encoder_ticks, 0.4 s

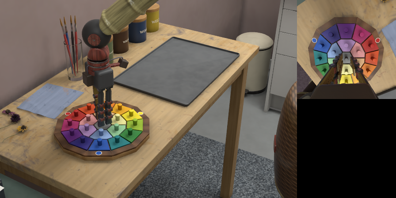R joints -7 41 23 67 0 48 -38, 740 90 905, 1 0 -100, 71 -71 1, 27. Torso joints 263. Base. Camera 339 1233 1721, 18 -83 -53, -98 -21 0
1967,2513,2306,2813,2048,2599,1618,27,263,0,0,2048

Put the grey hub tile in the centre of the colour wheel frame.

1965,2433,2302,2863,2047,2631,1620,67,263,0,0,2048
